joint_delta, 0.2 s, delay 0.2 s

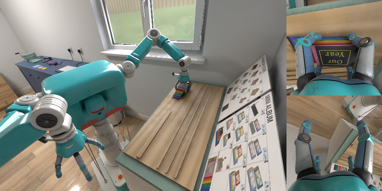R joints 88 46 -47 98 -84 115 162, 456 -162 208, -1 -1 -100, 0 100 -1, 126, tips 0 -73 123, 72 0 123, 0 72 123, -72 0 123. L joints 54 126 -85 111 111 -56 -41, 242 621 36, -1 0 -100, -85 53 1, 82, tips 0 50 124, 48 0 123, 0 -45 123, -43 0 123. Torso joints 324. Base. Camera 814 -109 611, -70 44 -56, 60 79 -13

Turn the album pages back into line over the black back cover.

L493497511505496500583485t500492500i482499498m502516498r514499498 B500500500
